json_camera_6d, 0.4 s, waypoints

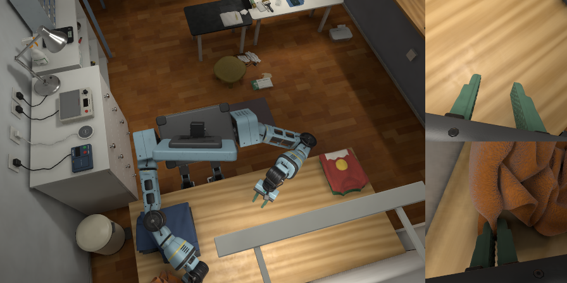R -119 754 1426, -28 77 58, -74 -56 38, 5. L 236 313 1464, -29 74 60, -81 -53 27, 41. Base. Camera 2414, -1 -44 -90
{"right": {"position": [-0.119, 0.754, 1.426], "rotation": [-0.610, 0.324, -0.723, -0.741, -0.556, 0.377], "gripper": 0.005}, "left": {"position": [0.236, 0.313, 1.464], "rotation": [-0.515, 0.412, -0.751, -0.808, -0.526, 0.266], "gripper": 0.041}, "base": [0.000, 0.000, 0.000]}

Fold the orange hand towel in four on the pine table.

{"right": {"position": [-0.118, 0.739, 1.401], "rotation": [-0.589, 0.326, -0.739, -0.758, -0.539, 0.367], "gripper": 0.006}, "left": {"position": [0.236, 0.313, 1.465], "rotation": [-0.515, 0.412, -0.751, -0.808, -0.526, 0.266], "gripper": 0.041}, "base": [0.000, 0.000, 0.000]}
